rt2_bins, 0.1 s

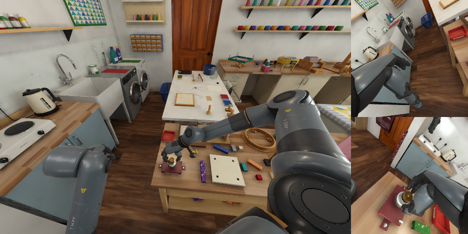R 475 -154 90, -1 0 -100, 43 90 0, 44, tips 17 16 123, 26 77 124, 6 77 125, -13 40 67. L 485 140 225, 0 0 -100, -100 0 0, 96, tips 17 13 122, 29 -106 123, 6 -107 125, -18 -107 121. Base. Camera 129 -33 691, 72 -30 -63, -38 -92 0

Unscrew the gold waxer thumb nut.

0 128 128 128 127 127 123 137 128 128 128 128 128 128 128 128 128 128 128 128 128 128 128 128 128 128 0 128 128 128 128 128 128 128 128 128 128 128 128 128 128 128
